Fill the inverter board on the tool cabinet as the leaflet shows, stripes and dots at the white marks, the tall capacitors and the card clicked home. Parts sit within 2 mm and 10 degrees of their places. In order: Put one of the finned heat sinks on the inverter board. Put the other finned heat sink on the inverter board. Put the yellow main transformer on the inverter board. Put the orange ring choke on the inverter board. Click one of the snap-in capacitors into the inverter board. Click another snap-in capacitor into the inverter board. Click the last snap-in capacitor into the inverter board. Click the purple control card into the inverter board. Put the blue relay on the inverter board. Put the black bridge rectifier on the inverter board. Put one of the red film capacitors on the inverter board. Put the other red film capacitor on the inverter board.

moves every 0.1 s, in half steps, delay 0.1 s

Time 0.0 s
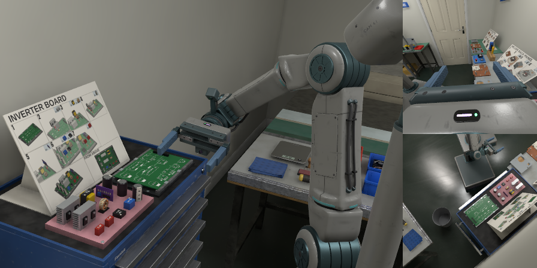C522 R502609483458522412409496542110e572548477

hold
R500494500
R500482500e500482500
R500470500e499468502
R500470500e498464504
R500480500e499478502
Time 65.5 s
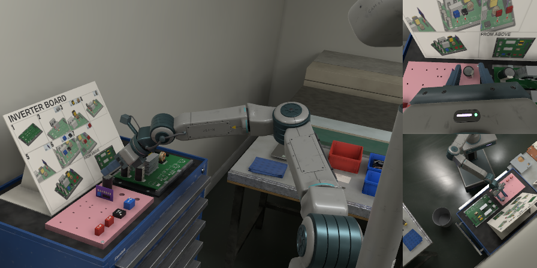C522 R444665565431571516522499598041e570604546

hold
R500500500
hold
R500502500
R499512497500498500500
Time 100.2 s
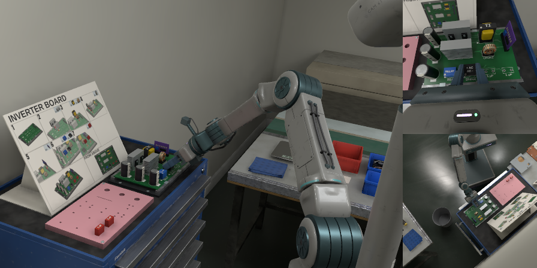C522 R487675603435571526536499593027e567578532

R499514502
R500512500
R500508500
hold
hold
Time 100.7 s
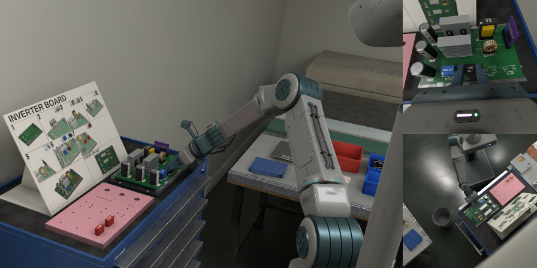C522 R487677603435571526536499593027e568580533

R500500500500500500510
R500500500500500500509
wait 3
R500500500
hold
hold
R499470497
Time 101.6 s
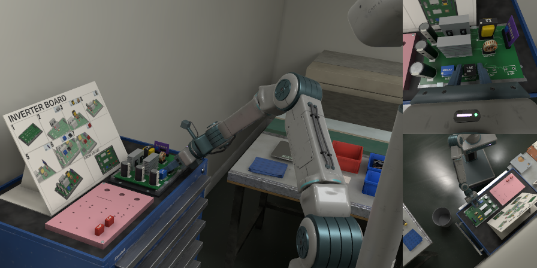C522 R487678603435571526536499593036e568580533

R497442492
R489432468498500495500
R479442443496500491503
R468464417495500488500
R464488402494500486500
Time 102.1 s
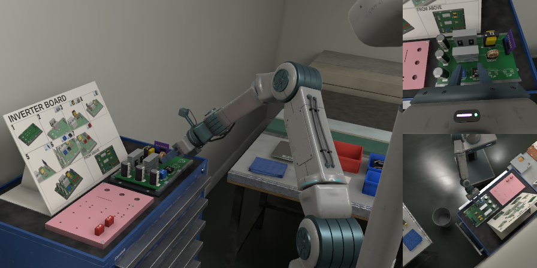C522 R485665597437573525536500593039e563570524

R462500396495500484500
R460502395496500487500
R461500394497498492500
R462500396498498495500
R460500397499500497500
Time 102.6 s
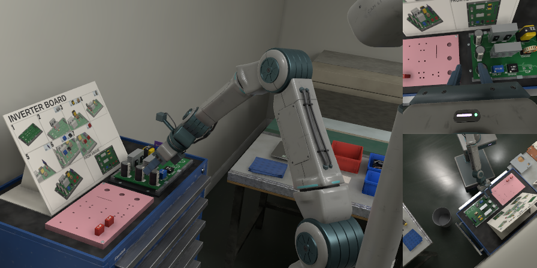C522 R475663569445581522536499593039e552559506

R458500396499500502500
R458500396501500507500
R460498400504500511500
R460498400505500512500e536504531
R460500400506500514500e529516546
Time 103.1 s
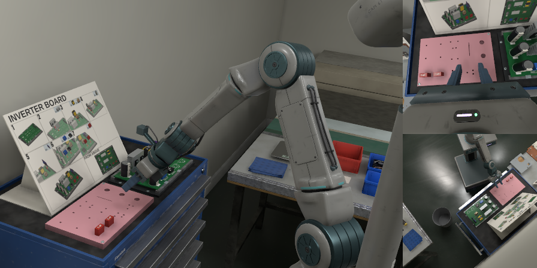C522 R464663542442578523536499593039e553554499

R460510409506500514500e511530555
R465524422504498513500e494540557
R478540451e483546556
R489546477500500504500e482546549
R496530494e491530531
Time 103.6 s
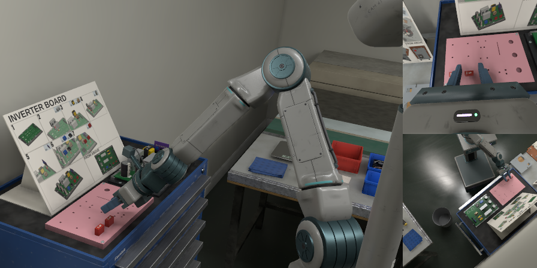C522 R455668520434571526536498593039e554562512

Re498512513
R502500501
hold
R500504500
R500520500
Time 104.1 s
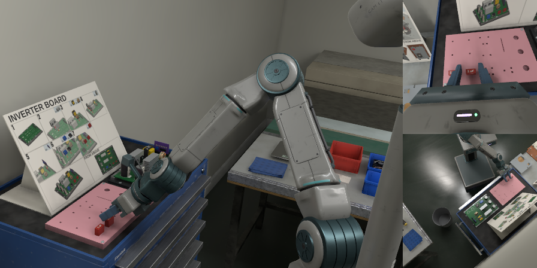C522 R454672519434570526536499593039e553566516

R501536503
R502530505
R501514503
hold
hold
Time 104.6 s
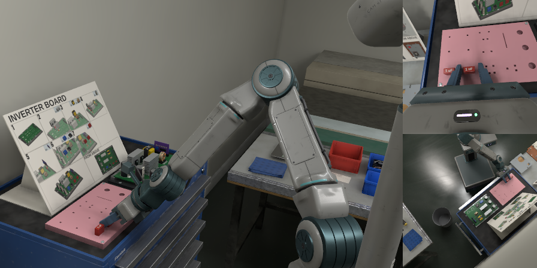C522 R455677520434570526536499593039e551571521

R500500500500498500461
hold
R500500500500500500500
hold
hold
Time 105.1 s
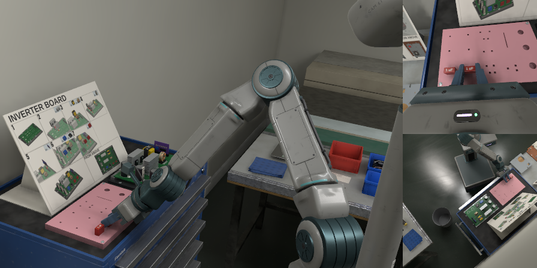C522 R454678520434570526535499594025e551572521

hold
R502470501
R503442504
R508428515
R513432536
R525454566
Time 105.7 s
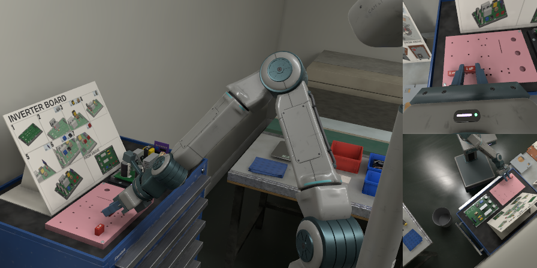C522 R455668521434570526535499593025e555563514

R536478589
R540492600
R540498600
R539500597
R540500600
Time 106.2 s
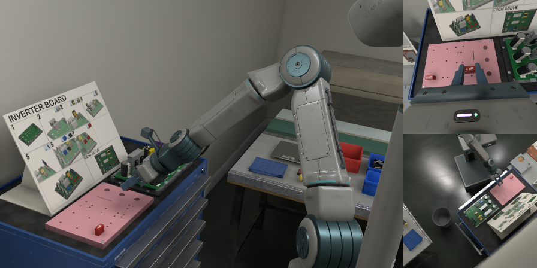C522 R464661543434570526535499594025e566560514

R540500600
R540500600
R539500597
R539500597
R539500597
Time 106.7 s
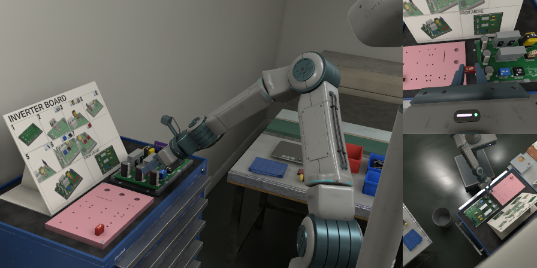C522 R475661570434570525535500594025e573565520

R538500599
R538500599e507530530
R539498597e509534531
R540500598
R540500598502502501500
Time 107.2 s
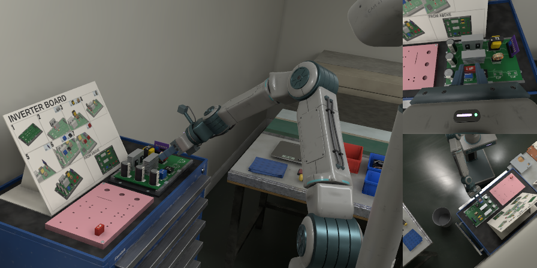C522 R485662597434571525535500594025e575572528

R539502597
R538508595
R529528577
R520546555
R510552529
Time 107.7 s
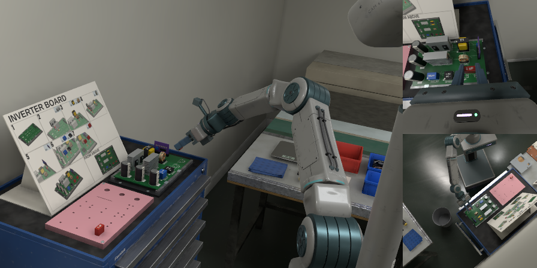C522 R495664621434570526536500593025e574585537

R505548512
R501530503
R500510500
hold
hold
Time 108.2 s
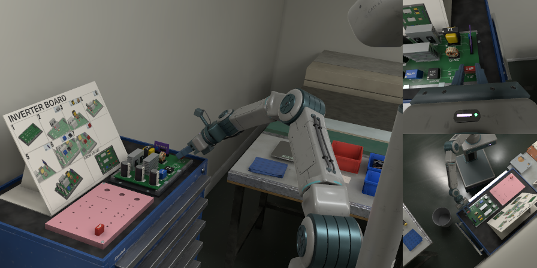C522 R496674625434570526536499593025e574593542

R501500498
R501502498498500499500
R500506500
R500512500
R500514500
R500512500
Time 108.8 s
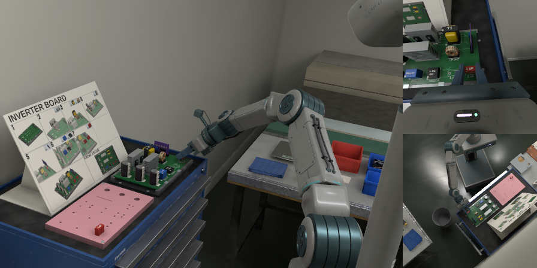C522 R496676625434571526536500593025e574594542

R500508500
hold
hold
R500500500501500498510
R500500500501500498509
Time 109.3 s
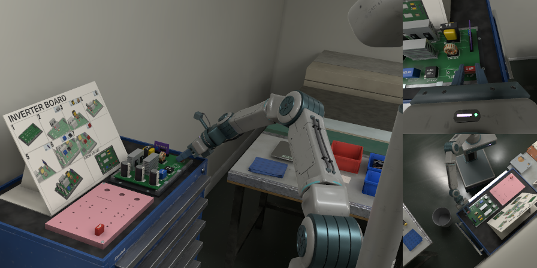C522 R496677625434571526536500593025e574595542

R500500500500500500500
hold
hold
hold
R499474497
R498446495
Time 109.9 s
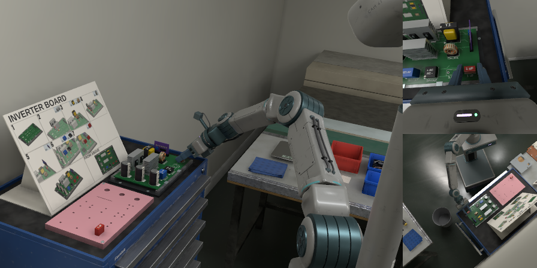C522 R496677625434571526536499593034e574595542

R494430481
R485436463500500500504e504446470
R474460436e508444466
R467484414e506446465
R461498403e504452466
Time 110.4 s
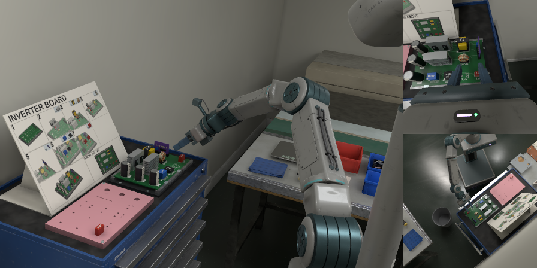C522 R493663618434571526536499593038e574582535

R461500403
R461500403
R461500403
R461500403
R461500403
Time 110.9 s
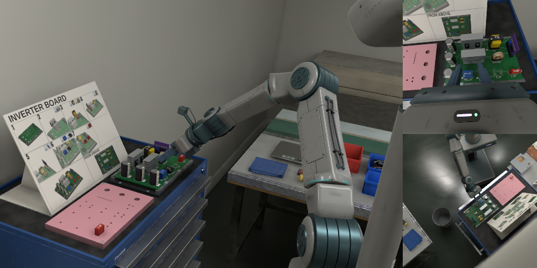C522 R483663591434570526536499593038e575571526

R461500403
R460500402
R461500403
R461500403
R461500403
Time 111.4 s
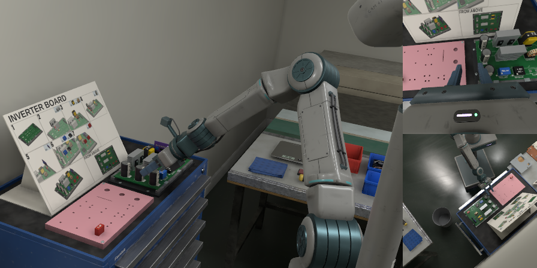C522 R473662565434570526536499593038e572564520

R461500403
R460500400e461482470
R460500402e457482465
R460500402e458484468
R462500401e458488468
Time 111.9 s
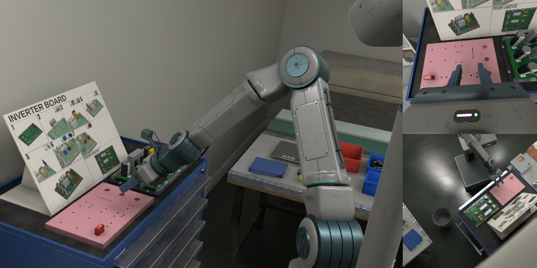C522 R462662539434570527536499593038e564560513

R463498403e456490467
R462502405498498499500e454494471
R468516417e455506487
R475532434e456522507
R485542463
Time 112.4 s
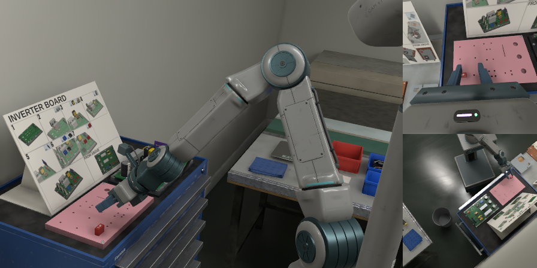C522 R452663513434571526535499594038e552558506

R495544488
R501528498
R500510500
hold
hold
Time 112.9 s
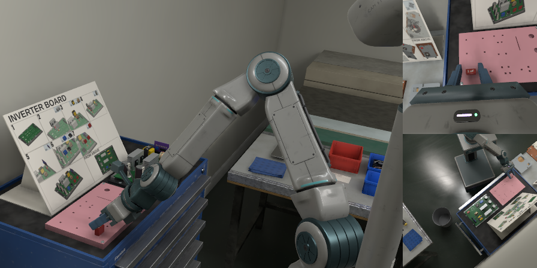C522 R450672509434571525535499594038e546565511

R501518503500502500500
R503536504
R501532503
hold
R500502500
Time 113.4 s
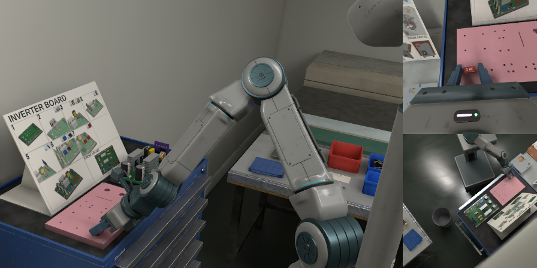C522 R450677509434571526536499593038e544569515

R500500500500500500462
hold
hold
hold
hold
hold
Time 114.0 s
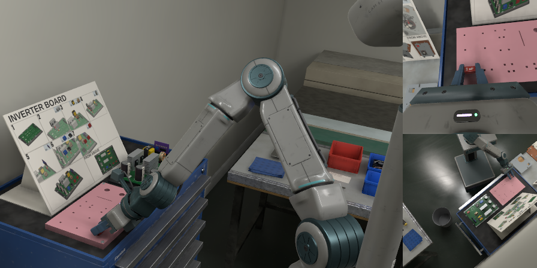C522 R450677509434571526536499593025e543570515

R501472498
R502444501
R508428515
R515430537
R525452566
